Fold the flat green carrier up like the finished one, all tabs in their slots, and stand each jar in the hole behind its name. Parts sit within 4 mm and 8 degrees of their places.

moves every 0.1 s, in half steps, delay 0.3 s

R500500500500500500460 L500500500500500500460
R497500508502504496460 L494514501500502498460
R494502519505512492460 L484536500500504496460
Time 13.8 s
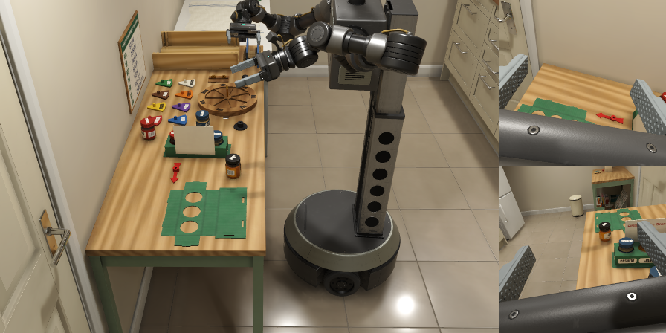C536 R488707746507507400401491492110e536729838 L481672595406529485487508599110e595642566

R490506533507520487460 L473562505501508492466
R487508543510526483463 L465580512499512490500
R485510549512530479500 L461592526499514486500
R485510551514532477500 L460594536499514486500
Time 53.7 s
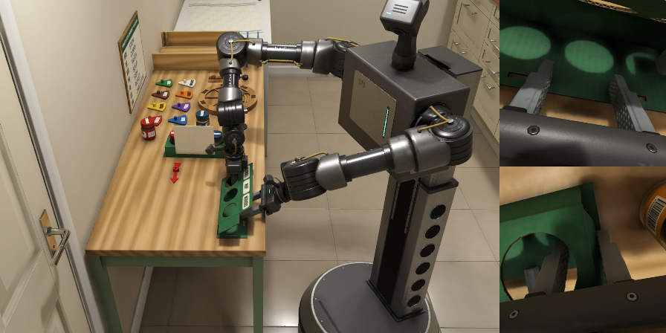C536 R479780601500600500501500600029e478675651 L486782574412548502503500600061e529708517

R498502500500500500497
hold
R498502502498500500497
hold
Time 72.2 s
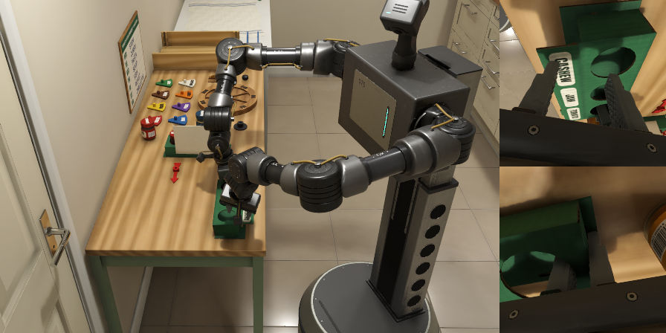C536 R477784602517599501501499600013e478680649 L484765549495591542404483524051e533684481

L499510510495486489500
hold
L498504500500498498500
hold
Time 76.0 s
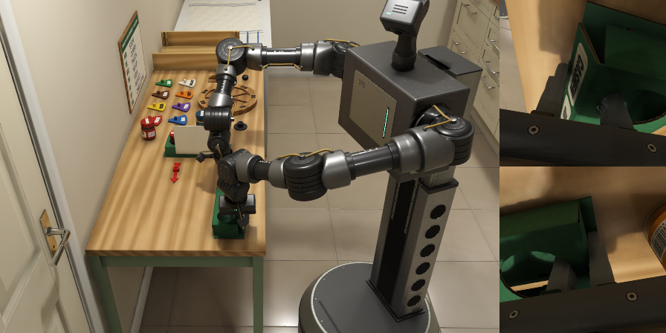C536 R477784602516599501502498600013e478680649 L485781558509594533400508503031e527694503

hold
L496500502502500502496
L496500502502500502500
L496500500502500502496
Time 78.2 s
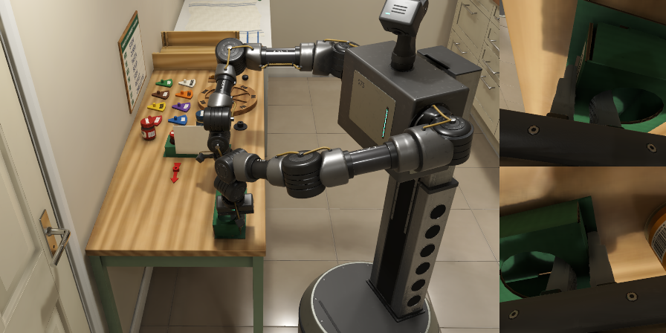C536 R477784601516599501500499600013e478680649 L484781558510594534400509502015e527694504

R500500500500500500507
L500502500500500498500
L500502500500500496500
L502508500
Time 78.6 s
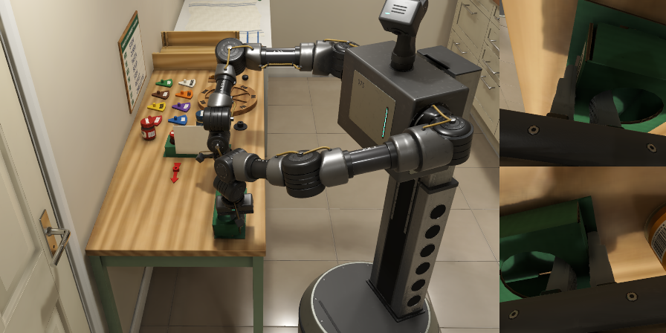C536 R476783601516599501501499600013e478680649 L484781558510594534400510502015e527694505

L502516500
L502522500
L502528500
L502534500
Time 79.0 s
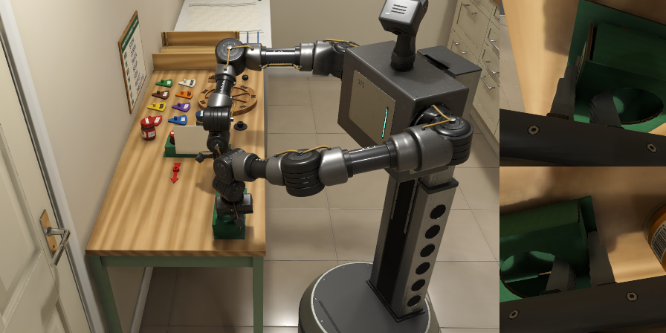C536 R476784601517599502501498600013e478680649 L484781558511593534401511502014e527694506

L500538500
L500536500
hold
L498526500
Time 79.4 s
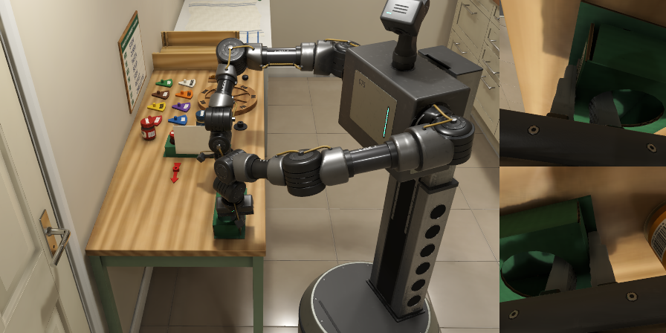C536 R477784602515599502501498600014e478680649 L484782558511593534401511503014e527694506

L498516500
L498508500
L498500500
L498498500
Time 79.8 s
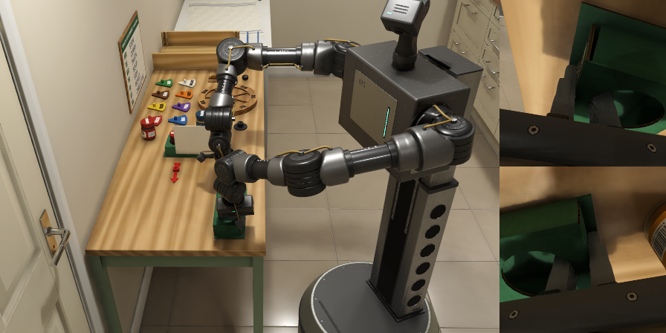C536 R477784601515599501501498600013e478680649 L484783558511593534401511503014e527695506

hold
R502500500
hold
hold
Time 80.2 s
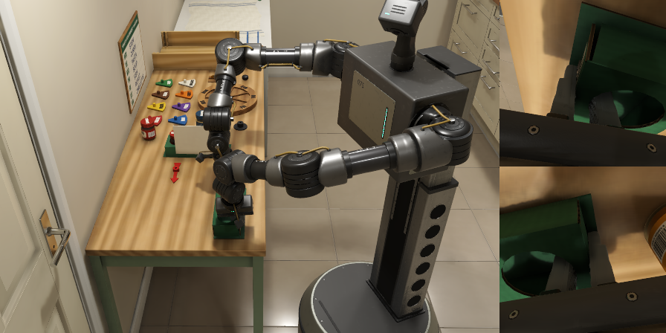C536 R476784601516599501501498600013e478680649 L484782558512593534401511502014e527695506

hold
hold
R504500500502500498500 L502498500
R506498501
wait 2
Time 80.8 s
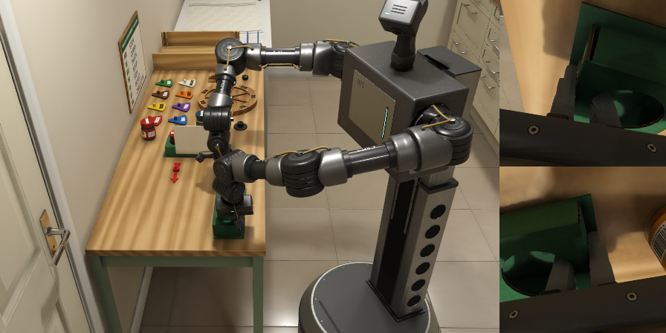C536 R476784601516599501501499600013e478680649 L484782558512593534401512502014e527695506

hold
R500502500500500498518 L498500500500498500540
L498500500500498500540
L500500500500500502540
R502500500 L500500500500500502540
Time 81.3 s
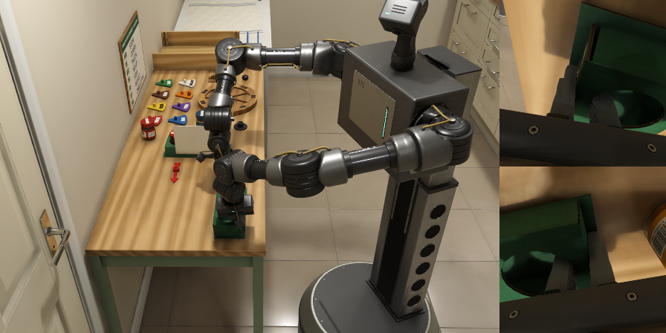C536 R477783601517599502501498600013e478680649 L485782558512593534401512503014e527694506

L500500500500500500531
L500500500
hold
hold
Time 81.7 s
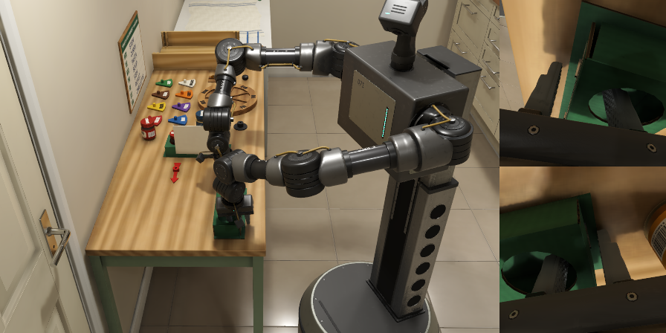C536 R477783601518598502501498600031e478680649 L484782558512593534401511503052e527694506

R500494500 L500490496
R502484500500500502500 L497466488
R502464500499500508500 L492440477
R502438500498502516500 L491424471
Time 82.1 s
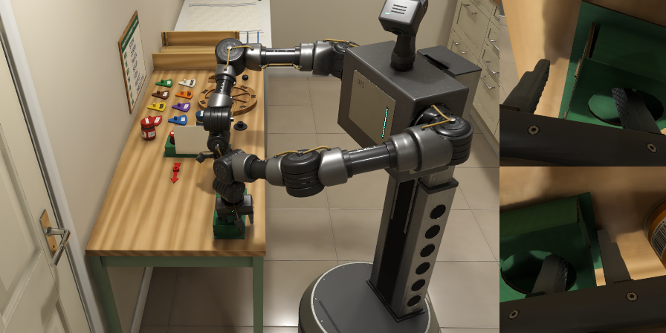C536 R477783601518598502501498600031e478680649 L484782558512593534401512503068e527694506

R500420502499504524500 L493422473500502502500
R493414507499504526500 L494430477500506504500
R478420522499504524500 L496450483497514506500
R451426545502506522500e517438550 L497472494495524512500
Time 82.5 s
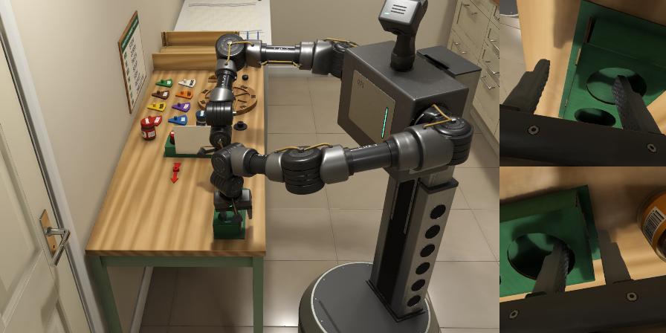C536 R477779602514599502501498600031e478675651 L483775555512593534401512502068e526688502

R430434569504508523500 L498488502494532515500
R419440578503508524500 L500494504494536517500
R419444582503508524500 L500494502494536517500
R419452582503508524500 L502494504494536517500
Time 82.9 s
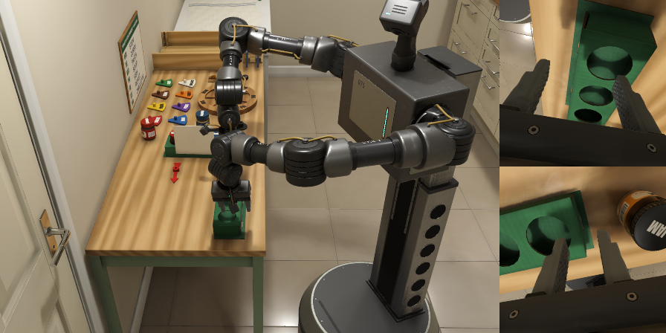C536 R473761606496600501505499600031e480664658 L482762551510594531401507511068e527680499

R416456588505510525500 L502494504494536519500
R416464588505510525500e524488555 L500494504494536519500
R414470591505510525500e526490555 L500494502492536517500
R416474592504508523500 L500494504492536517500e501470506
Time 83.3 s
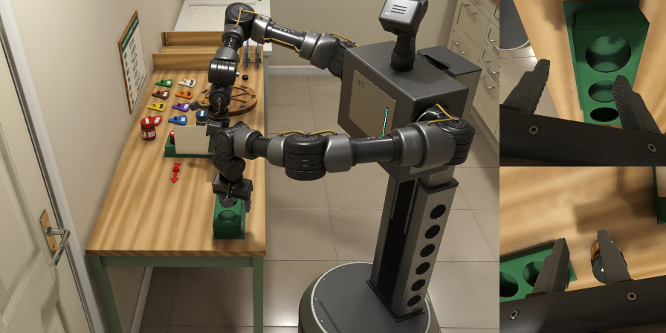C536 R457750622480598504511498599031e486657672 L482761552506597526406496535068e527676500

R418482594504508521500 L502494504494536517500
R419490596504508521500 L502494504494536517500
R417496596504506521500e521538552 L500492504494536517500
R419502596504506521500e519540548 L499492506494536517500
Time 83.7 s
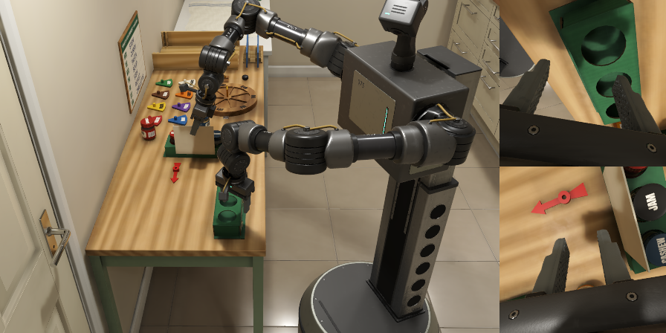C536 R441744639465593509517497598031e491656683 L482760552499598520419488557068e527672500

R421510598502506518500e516546542 L497492506494536519500
R423518596502506518500e516542536 L500494504494536519500
R426526595502506518500e511544527 L500494504494536517500
R426532593504506519500 L500492504494536517500
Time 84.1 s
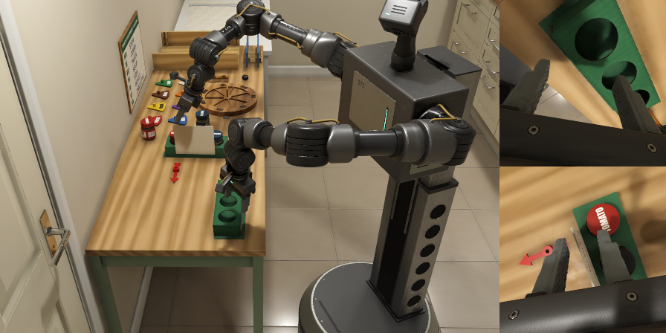C536 R427742656455589512522497598031e495662693 L482759553493598518435482573068e527668499

R433534583502506516500 L500492504494536517500
R447532567503504514500 L499492506494536517500
R465522543501502510500 L499492506494536517500
R484512518 L499492506494536519500
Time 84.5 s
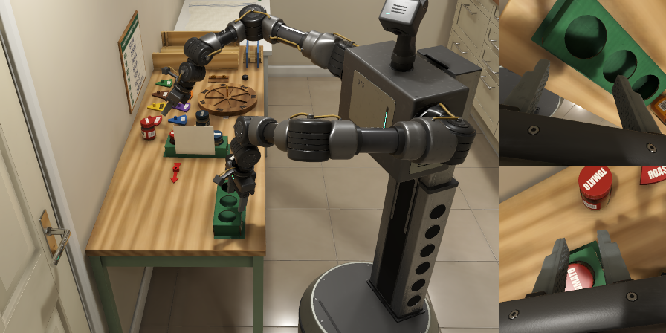C536 R411747678445582517527498596031e497670698 L482757554484597517460478589068e528664499

L502492504494536519500
R500500496500500502500 L501494506494536517500
L501492506494536517500
L499492508494536517500
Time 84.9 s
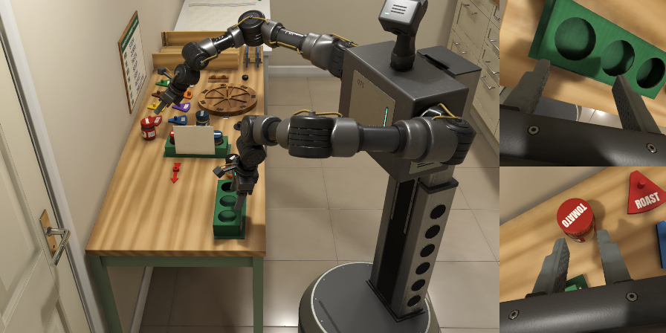C536 R403752688440578519529499596031e497674698 L481756556476596517486479597068e529661497

L499492508494536517500
L501492506494536517500
L501492506494536517500
L501492506494536519500
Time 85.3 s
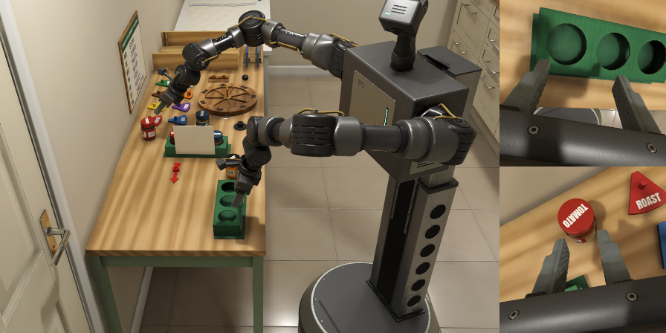C536 R403752688440578519529500596031e497674699 L481754557469593520513483598068e530659496

L499492508494536517500
L499492508494536517500
L501492506494534515500e505490490
L502494504497526514500e505490492
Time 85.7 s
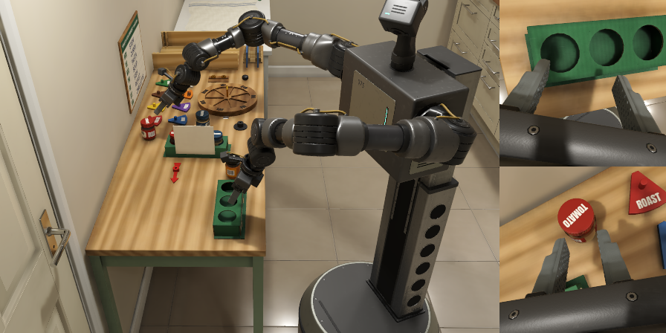C536 R403752688440578519529500596031e497674699 L482753558464590525538490592068e531658494

L502494504497518510500
hold
hold
hold
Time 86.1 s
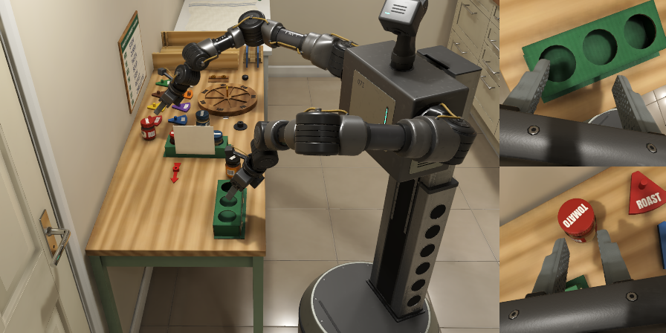C536 R403752688440578519529500596031e497674698 L481751560460587530558499581068e532656492

R500498500500500500540
R500498500500500500540
R500498500500500500540
R500500500500500500540
R500500500500500500534
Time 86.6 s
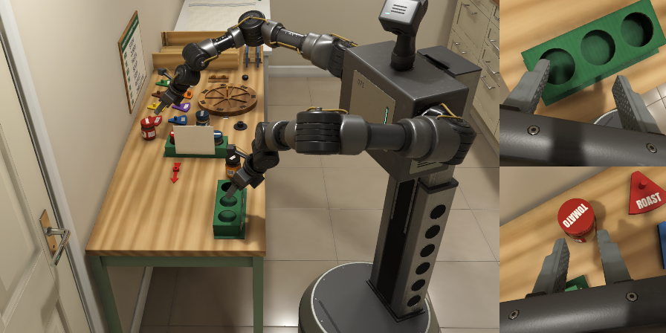C536 R403752688440578519529500596031e497674698 L482751560460586531561500579068e532656492

hold
hold
hold
R494508499
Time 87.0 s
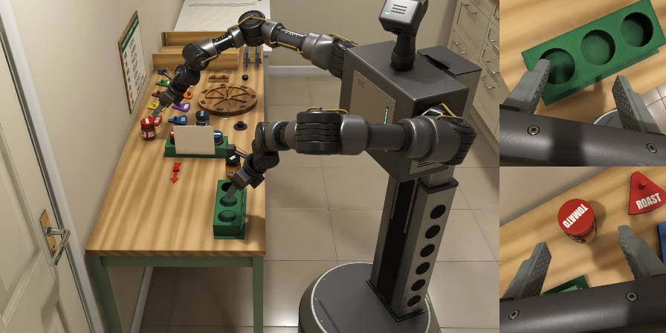C536 R403752688440578519529500596080e497674698 L482751560460586531561500579068e532656492

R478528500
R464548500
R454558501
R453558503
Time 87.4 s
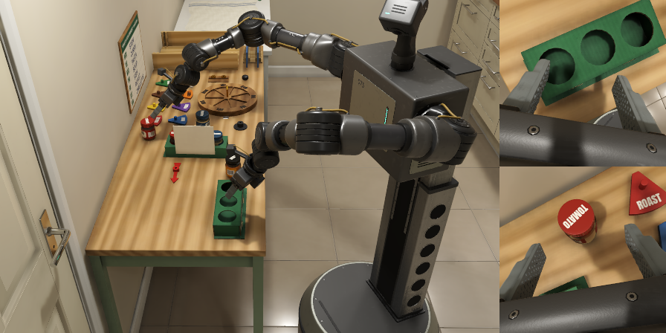C536 R403752688440578519529500596085e497674698 L482751560460586531561500579068e532656492

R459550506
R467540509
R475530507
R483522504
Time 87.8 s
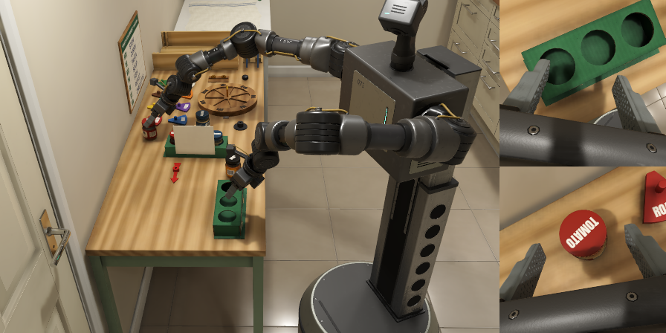C536 R394763688440578519529500596085e491681689 L482751560460586531561500579068e532656492

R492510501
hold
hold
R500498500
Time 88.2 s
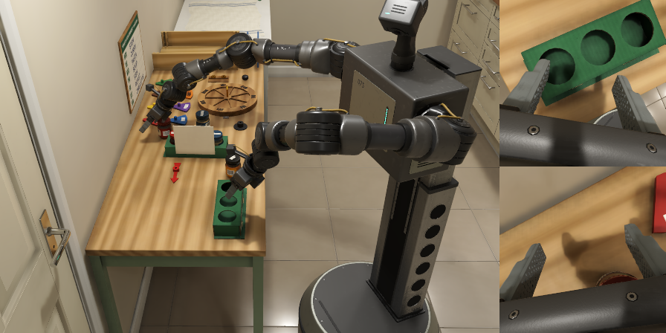C536 R389770690440578519529500596085e487688681 L482751560460586531561500579068e532656492

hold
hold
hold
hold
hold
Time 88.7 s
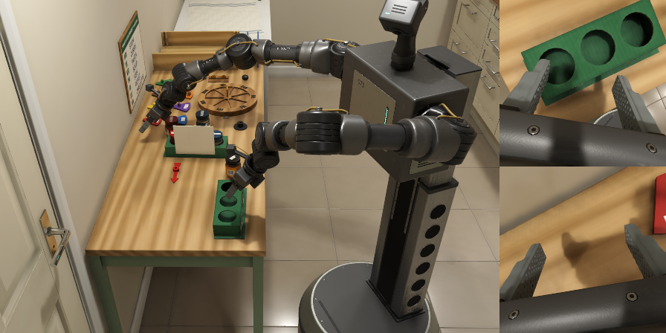C536 R389770690440578519529500596085e487689681 L482751560460586531561500579068e532656492

R500498500
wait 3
R513484495
R523468492
R535452492
R541448490
R543446489e525452547
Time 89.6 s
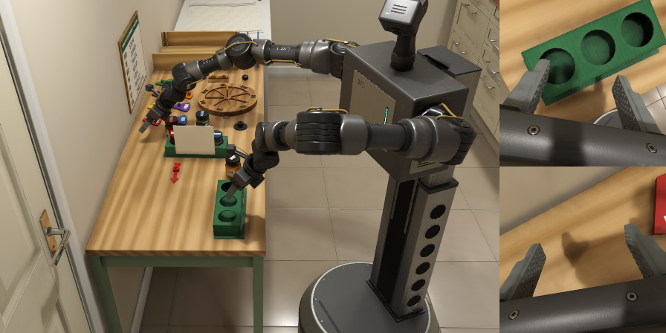C536 R389769689440578519529499596085e487688682 L482751560460586531561500579068e532656492

R541448488
R535454490
R527464493
R515480496 L500500500
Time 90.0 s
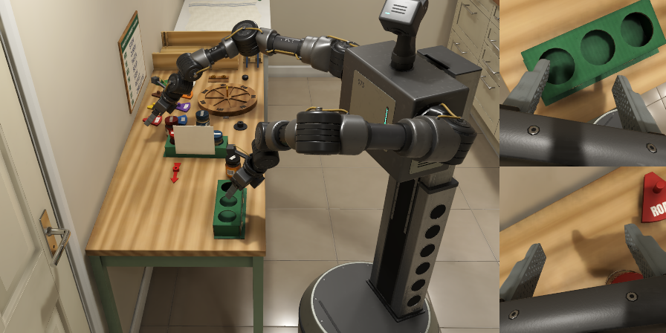C536 R396759687439577519529500596085e492679692 L482751560460586531561500579068e532656492

hold
hold
hold
hold
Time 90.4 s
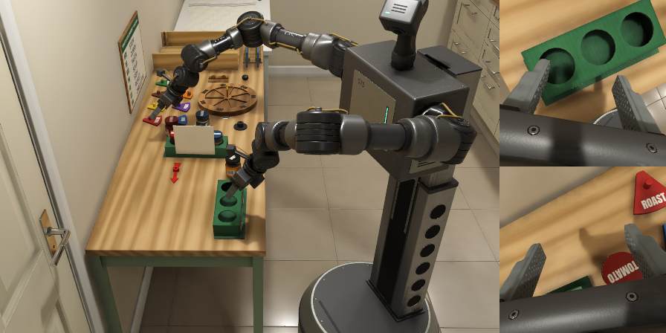C536 R402752686439577519529500596085e496674697 L482751560460586531561500579068e532656492

R528498503
R555498508498502500500
R585498513
R599500515500502500500
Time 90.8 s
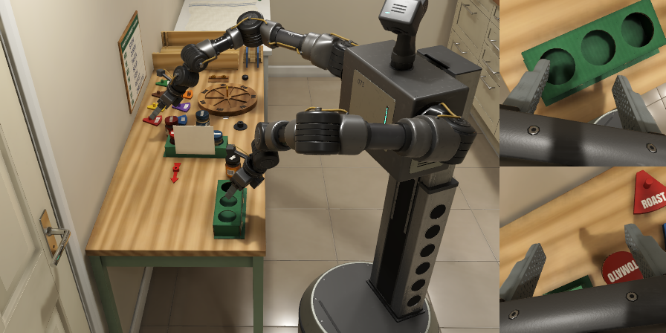C536 R402752686440578519529500596085e496674697 L482751560460586531561500579068e532656492

R591500514500502500500
R569500509
R538500504500502498500
hold
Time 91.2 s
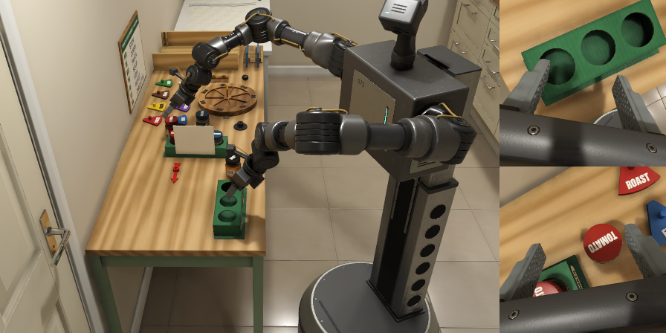C536 R416752688440578519530500595085e505674708 L482751560460586531561500579068e532656492

hold
hold
hold
R487520507
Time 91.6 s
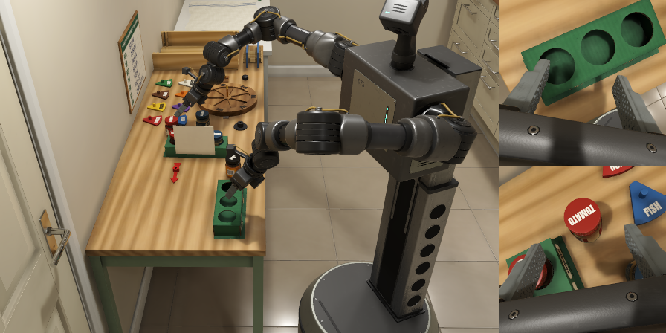C536 R425752689440578520531500595085e511675713 L482751560460586531561500579068e532656492

R471540511
R458558514
R455558511
R461556512500500502500
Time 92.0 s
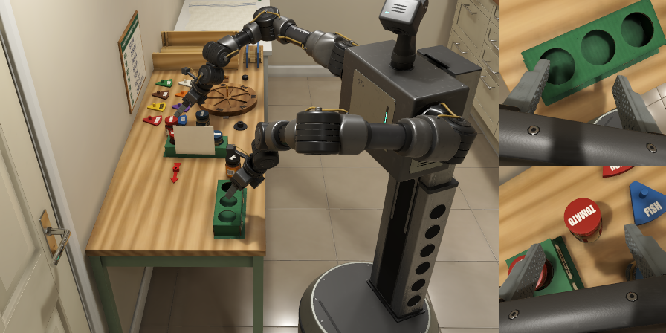C536 R425753689440578520531500595085e510675713 L482751560460586531561500579068e532656492

R467544511
R475534509
R479526508
hold
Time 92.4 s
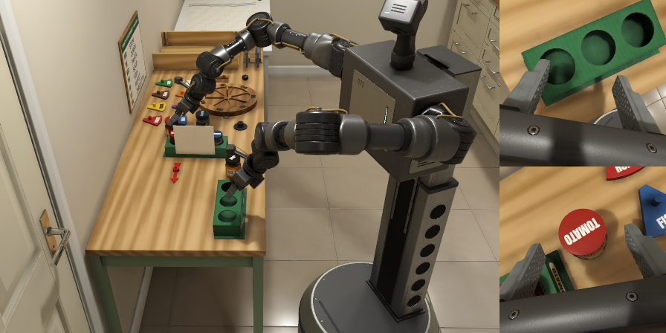C536 R416764692441578520531500595085e504679707 L482751560460586531561500579068e532656492

R496506502
hold
hold
hold
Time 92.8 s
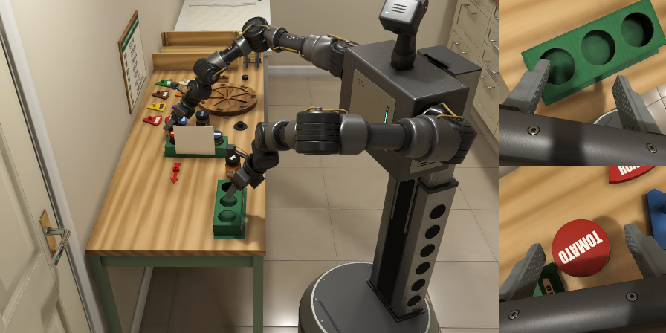C536 R412770693440578520531500595085e501682704 L482751560460586531561500579068e532656492

R500498498500500500460
R500498498500500500460
R500498500500500500460
R500500500500500500460
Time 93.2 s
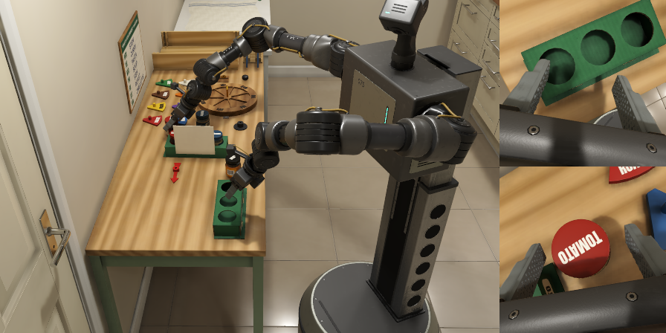C536 R412770693440578520531500595085e501682704 L482751560460586531561500579068e532656492

R500500500500500500460
R500500500500500500490
R502490500500500500490
R502470500500500500490
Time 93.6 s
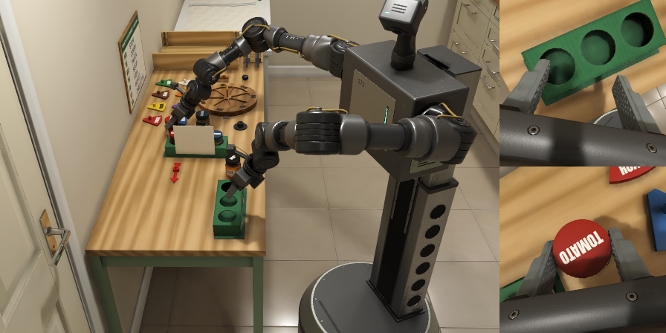C536 R412770693440578520531500595053e501682704 L482751560460586531561500579068e532656492

R511444495500494500500
R528422487500486500500
R547410477500478500500
R554402464500472500500
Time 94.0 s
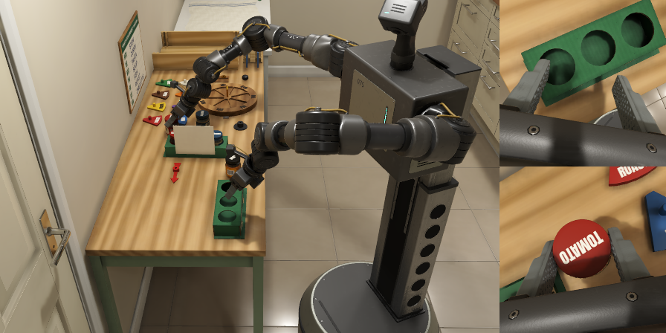C536 R412768693440578520531500595053e502682704 L481751560460586531561500579068e532656492

R555406452500470500500
R555410437500468500500
R556420427500468500500
R557428418500468500500
